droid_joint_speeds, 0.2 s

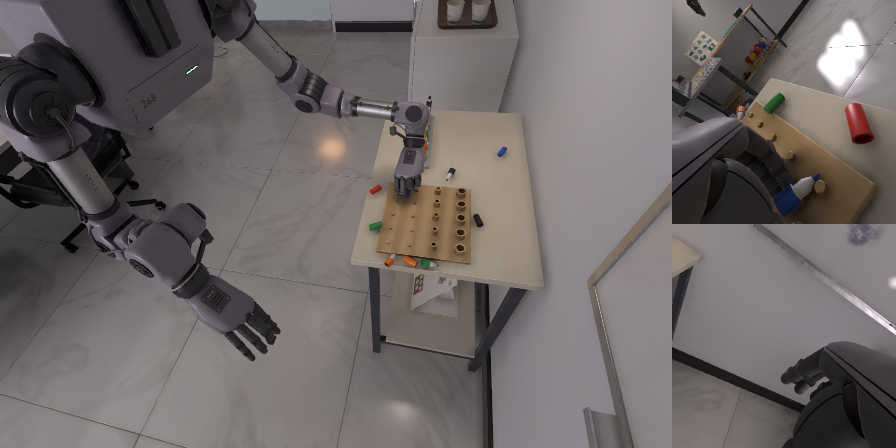R joints -11 4 136 2 -88 3, 380 -280 208, 0 0 -100, 100 0 0, 96, tips 15 -12 123, 26 105 124, 5 106 125, -16 106 122, -40 102 103. L joints 17 22 70 59 -86 -103, 478 344 25, 17 0 -99, 1 100 0, 31, tips 15 -24 124, 23 -69 125, 5 -70 125, -11 -40 66, -27 -38 59. Torso joints 519. Base. Camera 726 -431 849, -36 52 -77, 88 46 -10

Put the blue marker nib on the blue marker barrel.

[0.00, 0.00, 0.00, 0.00, 0.00, 0.00, 0.00, 0.000, 0.000, 0.000, 0.000, 0.000, 0.000, 0.000, 0.000, 0.000, 0.000, 0.000, 0.000, 0.000, 0.000, 0.000, 0.00, 0.00, 0.00, 0.00, 0.00, 0.00, 0.68, 0.000, -0.006, 0.000, 0.000, 0.000, 0.000, 0.000, 0.000, 0.000, 0.000, 0.000, 0.000, 0.000, 0.000, 0.000, 0.000, 0.000, 0.000, 0.00]
